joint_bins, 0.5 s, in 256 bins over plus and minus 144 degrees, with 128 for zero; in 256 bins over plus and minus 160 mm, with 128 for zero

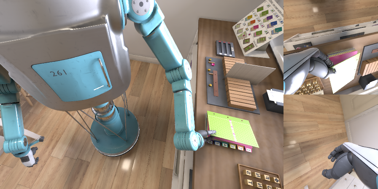R joints -22 18 7 79 2 -48 7, 145 -444 619, -51 -21 -84, 86 -24 -46, 40, tips 15 19 125, 21 74 125, 4 75 126. L joints 25 32 -36 79 -7 -98 -65, 412 482 851, 2 100 -9, -6 9 99, 0, tips 15 -41 124, 20 -52 125, 3 -51 125. Torso joints 381. Base. Camera 477 107 1464, -52 18 -84, 33 94 0

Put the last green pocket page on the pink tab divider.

128 128 128 128 128 128 128 108 128 128 128 128 128 128 128 128 128 128 129 128 124 128 132 128 0 128 128 128 128 128 128 128 128 129 128 128 128 128
